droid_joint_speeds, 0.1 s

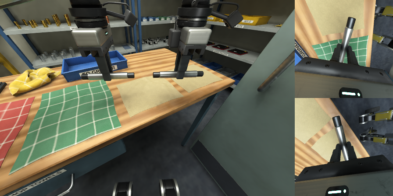R joints 129 33 -105 100 -57 92 -26, 399 -117 967, 0 0 -100, -100 0 0, 21. L joints 115 32 -86 99 113 -102 -19, 400 103 967, 1 0 -100, -100 0 -1, 21. Torso joints 242. Base. Head -3 43. Camera 123 -4 1120, 73 -4 -68, -5 -100 0

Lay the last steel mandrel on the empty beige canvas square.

[-0.13, 0.11, -0.04, -0.22, -0.17, 0.08, -0.45, 0.90, -0.04, -0.23, -0.02, -0.12, -0.03, 0.08, 0.22, 0.89, 0.000, 0.000, 0.000, 0.00, 0.00, 0.00]
